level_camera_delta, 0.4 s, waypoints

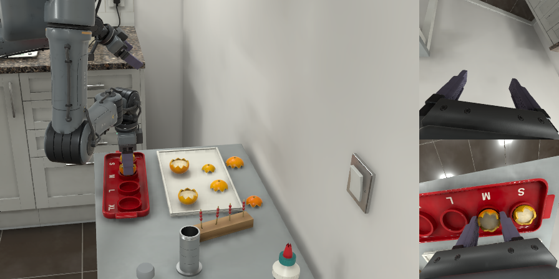R -219 816 1444, 0 100 0, -21 0 98, 47. L -244 606 1834, 56 66 49, -42 -28 86, 94. Base. Camera 854, 1 45 89, 100 -3 0

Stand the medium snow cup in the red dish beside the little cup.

R500505500500500500514 L500500500 B500500500
